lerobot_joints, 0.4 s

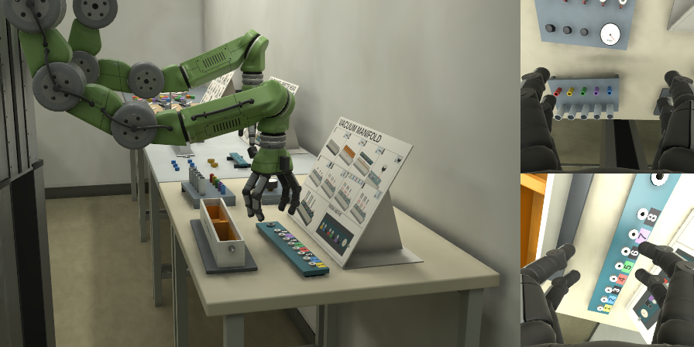R joints -13 13 34 57 131 134 103, 559 -84 944, -1 0 -100, 76 65 -1, 71, tips 18 -44 146, 18 43 147, -18 43 146, -18 -43 146. L joints 16 -17 84 45 119 148 -149, 483 314 1043, 0 0 -100, 31 -95 0, 126, tips 18 74 147, 18 -74 147, -18 -74 147, -18 74 147. Torso joints 815. Base. Camera 634 -1548 1384, -7 97 -23, 100 7 0
{"right_j1.pos": -13.3, "right_j2.pos": 13.5, "right_j3.pos": 34.4, "right_j4.pos": 57.3, "right_j5.pos": 130.6, "right_j6.pos": 133.9, "right_j7.pos": 103.0, "right_grip.pos": 57, "right_thumb_x.pos": 18.4, "right_thumb_y.pos": -43.9, "right_thumb_z.pos": 146.4, "right_index_x.pos": 18.4, "right_index_y.pos": 43.5, "right_index_z.pos": 146.7, "right_middle_x.pos": -18.4, "right_middle_y.pos": 43.5, "right_middle_z.pos": 146.5, "right_ring_x.pos": -18.4, "right_ring_y.pos": -43.5, "right_ring_z.pos": 146.5, "left_j1.pos": 16.2, "left_j2.pos": -16.6, "left_j3.pos": 84.4, "left_j4.pos": 45.2, "left_j5.pos": 119.4, "left_j6.pos": 148.4, "left_j7.pos": -148.9, "left_grip.pos": 100, "left_thumb_x.pos": 18.4, "left_thumb_y.pos": 74.0, "left_thumb_z.pos": 146.6, "left_index_x.pos": 18.4, "left_index_y.pos": -74.1, "left_index_z.pos": 146.5, "left_middle_x.pos": -18.4, "left_middle_y.pos": -74.1, "left_middle_z.pos": 146.5, "left_ring_x.pos": -18.4, "left_ring_y.pos": 74.1, "left_ring_z.pos": 146.5, "t1.pos": 815.1, "forward.pos": 0.0, "left.pos": 0.0, "turn_left.pos": 0.0}

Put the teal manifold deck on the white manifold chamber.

{"right_j1.pos": -11.6, "right_j2.pos": 28.7, "right_j3.pos": 17.4, "right_j4.pos": 49.4, "right_j5.pos": 140.6, "right_j6.pos": 117.6, "right_j7.pos": 130.3, "right_grip.pos": 57, "right_thumb_x.pos": 18.4, "right_thumb_y.pos": -44.3, "right_thumb_z.pos": 146.4, "right_index_x.pos": 18.4, "right_index_y.pos": 44.3, "right_index_z.pos": 146.6, "right_middle_x.pos": -18.4, "right_middle_y.pos": 44.4, "right_middle_z.pos": 146.4, "right_ring_x.pos": -18.4, "right_ring_y.pos": -44.4, "right_ring_z.pos": 146.4, "left_j1.pos": 16.2, "left_j2.pos": -16.8, "left_j3.pos": 84.6, "left_j4.pos": 45.2, "left_j5.pos": 119.4, "left_j6.pos": 148.5, "left_j7.pos": -149.0, "left_grip.pos": 100, "left_thumb_x.pos": 18.4, "left_thumb_y.pos": 74.0, "left_thumb_z.pos": 146.6, "left_index_x.pos": 18.4, "left_index_y.pos": -74.1, "left_index_z.pos": 146.5, "left_middle_x.pos": -18.4, "left_middle_y.pos": -74.1, "left_middle_z.pos": 146.5, "left_ring_x.pos": -18.4, "left_ring_y.pos": 74.1, "left_ring_z.pos": 146.5, "t1.pos": 815.1, "forward.pos": 0.1, "left.pos": 0.0, "turn_left.pos": 0.0}
